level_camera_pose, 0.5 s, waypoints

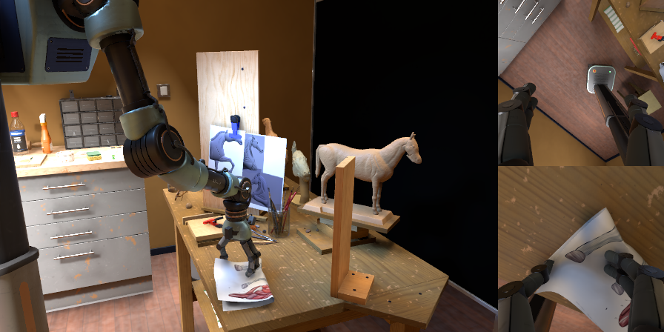R -39 557 998, 1 100 -1, 82 -2 -57, 73, tips 0 -47 145, 12 42 146, -12 42 146. L -689 -24 1292, 0 100 0, 90 0 -43, 126, tips 0 75 145, 12 -74 147, -12 -74 147. Camera 1353, 0 25 97, 100 1 0
R490639500501600499582498443073t500500500i500500500m500500500 L328494573500600500590500457126t500500500i500500500m500500500

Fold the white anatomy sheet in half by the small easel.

R491641499501600499584498445092t500494501i500512501m500514501
